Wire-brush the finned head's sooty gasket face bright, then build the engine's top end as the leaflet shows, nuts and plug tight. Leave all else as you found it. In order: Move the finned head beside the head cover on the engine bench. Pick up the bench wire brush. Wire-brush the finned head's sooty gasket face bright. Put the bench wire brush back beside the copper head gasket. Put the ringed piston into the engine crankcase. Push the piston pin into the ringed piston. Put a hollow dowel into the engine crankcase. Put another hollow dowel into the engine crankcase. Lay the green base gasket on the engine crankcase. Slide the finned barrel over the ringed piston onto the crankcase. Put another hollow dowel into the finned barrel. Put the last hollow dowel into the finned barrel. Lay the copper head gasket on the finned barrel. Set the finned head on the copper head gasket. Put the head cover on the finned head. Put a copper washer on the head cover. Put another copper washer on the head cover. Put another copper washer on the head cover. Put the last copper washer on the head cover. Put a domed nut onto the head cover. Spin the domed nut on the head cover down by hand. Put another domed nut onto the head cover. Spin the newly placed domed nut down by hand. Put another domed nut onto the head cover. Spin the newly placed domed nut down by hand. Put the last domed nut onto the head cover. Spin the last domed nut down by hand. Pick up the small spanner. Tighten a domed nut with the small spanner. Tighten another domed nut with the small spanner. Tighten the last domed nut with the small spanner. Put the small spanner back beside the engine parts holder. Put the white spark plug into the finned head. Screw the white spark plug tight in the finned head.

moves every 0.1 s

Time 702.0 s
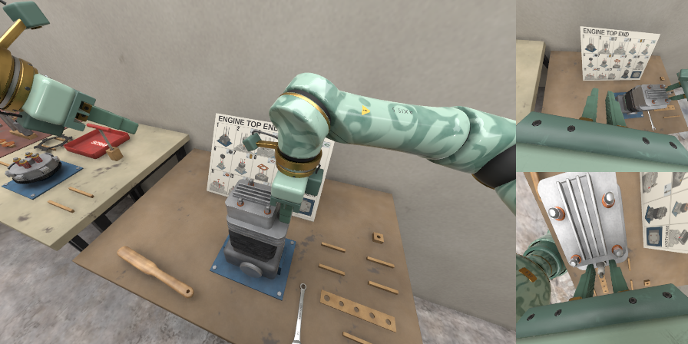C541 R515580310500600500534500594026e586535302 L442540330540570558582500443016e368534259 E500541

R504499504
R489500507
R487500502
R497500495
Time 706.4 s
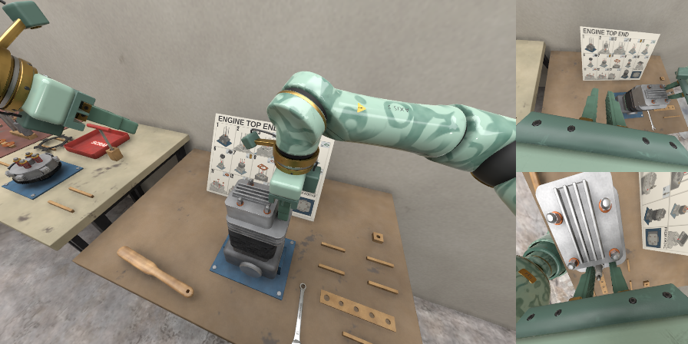C541 R513580312500600500533500594026e584535302 L442540330540570559582500443016e368534259 E500541

R511500494
R512499500
R499499505
R487500506
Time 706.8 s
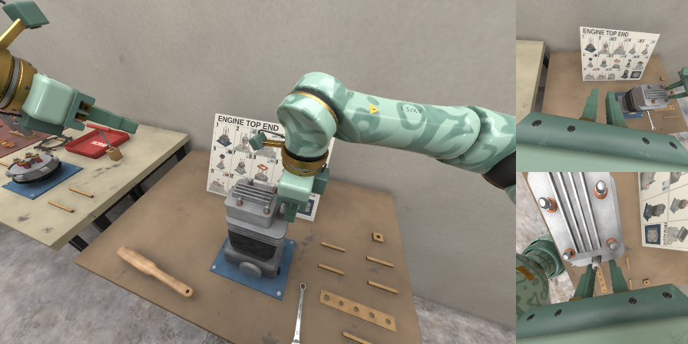C541 R516580311499600500534500594026e586534301 L442540330540570558582500443016e367534259 E500541

R490500499
R501500494
R511500495
R512500500
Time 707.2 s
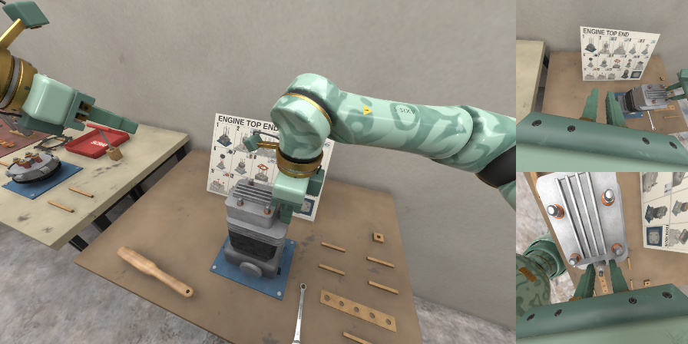C541 R515580310500600500534500594026e586534301 L442540330540570558582500443016e368534259 E500541

R499499505
R487499506
R490500499
R501500493e502504499
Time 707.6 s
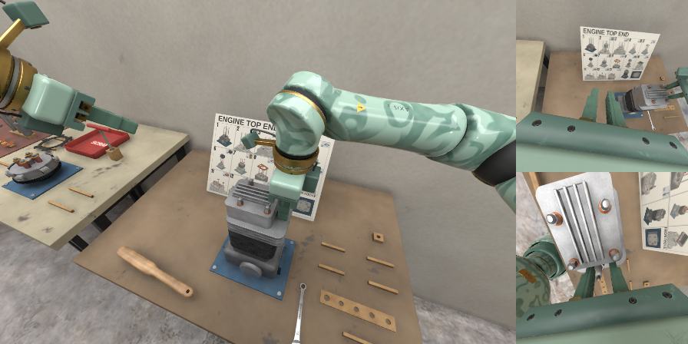C541 R513580312500600500534500594026e584534302 L442540330540570558582500443016e368534259 E500541

R511500494e508505497
R512499500
R499500505
R487499506
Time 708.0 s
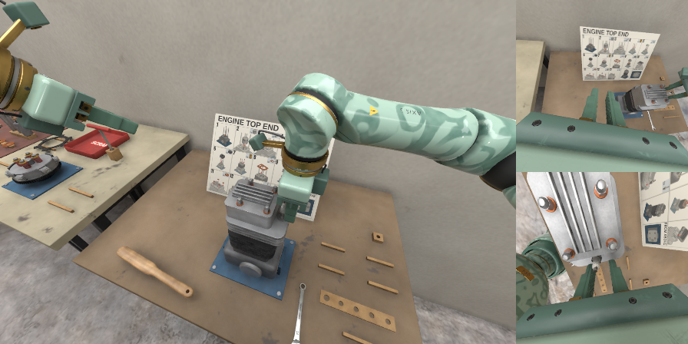C541 R516580311499600500534500594026e586535301 L442540330540570558582500443016e367534259 E500541

R490499500
R501499494
R511500494
R512500500
